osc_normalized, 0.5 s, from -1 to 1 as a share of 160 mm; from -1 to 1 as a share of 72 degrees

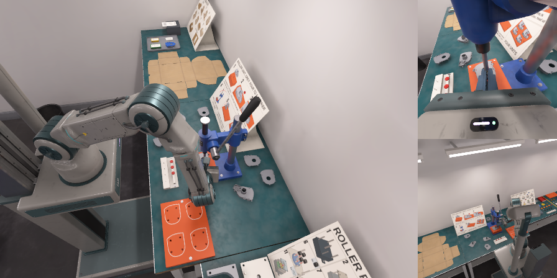R 513 -18 104, 21 87 -45, 97 -24 -1, 2. Camera 397 -526 888, 16 62 -77, 98 -22 2

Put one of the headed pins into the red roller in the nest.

[0.000, -0.004, -0.023, 0.000, 0.000, 0.000, 1.00]
